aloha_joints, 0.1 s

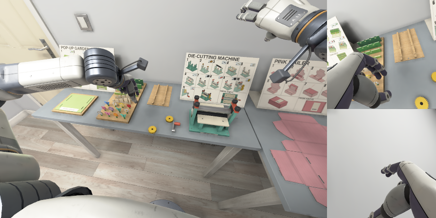R joints 101 60 -76 116 42 -32 3, 622 -164 460, 96 0 -30, 15 86 49, 96, tips 15 -12 123, 23 106 124, 6 106 125, -10 40 66, -21 39 60. L joints 105 65 -91 134 66 -87 96, 473 227 216, 8 -18 -98, -92 -40 0, 32, tips 15 -23 125, 24 -70 126, 7 -70 126, -10 -40 66, -21 -39 59. Torso joints 629. Base. Camera 128 18 541, 67 16 -72, 23 -97 0
[1.837, 1.132, -1.583, 2.336, 1.154, -1.517, 1.677, 0.33, 0.015, -0.023, 0.125, 0.024, -0.070, 0.126, 0.007, -0.070, 0.126, -0.010, -0.040, 0.066, -0.021, -0.039, 0.059, 1.767, 1.046, -1.321, 2.019, 0.735, -0.550, 0.056, 1.00, 0.015, -0.012, 0.123, 0.023, 0.106, 0.124, 0.006, 0.106, 0.125, -0.010, 0.040, 0.066, -0.021, 0.039, 0.060, 0.629, 0.000, 0.000, 0.000]

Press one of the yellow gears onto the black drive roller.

[1.837, 1.131, -1.583, 2.336, 1.154, -1.518, 1.678, 0.34, 0.015, -0.024, 0.124, 0.024, -0.070, 0.126, 0.007, -0.071, 0.125, -0.010, -0.040, 0.066, -0.021, -0.039, 0.060, 1.728, 1.086, -1.277, 2.031, 0.931, -0.818, 0.226, 1.00, 0.015, -0.012, 0.123, 0.023, 0.106, 0.124, 0.005, 0.106, 0.125, -0.010, 0.040, 0.066, -0.021, 0.038, 0.060, 0.629, 0.000, 0.000, 0.000]
